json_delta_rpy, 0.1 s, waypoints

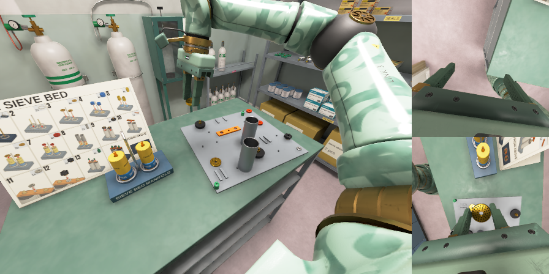R 525 -241 262, -1 20 -98, 100 2 -1, 42. L 409 406 232, 0 0 -100, 0 -100 0, 110. Base. Head -34 40. Camera 163 -48 459, 63 -43 -65, -56 -83 0

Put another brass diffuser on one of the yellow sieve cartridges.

{"right": {"position": {"x": 6.1, "y": 78.7, "z": 15.3}, "rotation": {"roll": 0.5, "pitch": 0.0, "yaw": -1.7}, "grip": 0.30}, "left": {"position": {"x": 0.0, "y": 0.1, "z": -0.3}, "rotation": {"roll": -0.1, "pitch": 0.0, "yaw": 0.0}}, "base": {"forward": 0.0, "left": 0.2, "turn_left": 0.0}, "head": {"pan": 0.1, "tilt": 0.0}}
